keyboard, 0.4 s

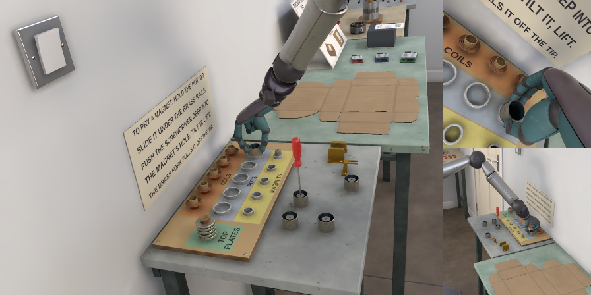R 8 525 1035, 3 100 -1, -93 3 36, 26, tips 16 26 124, 24 66 126, 6 68 125, -10 43 56, -22 42 51. Base. Camera 554, -7 44 89, 99 15 0

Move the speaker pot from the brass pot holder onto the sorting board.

> d1 f2 s1 x15
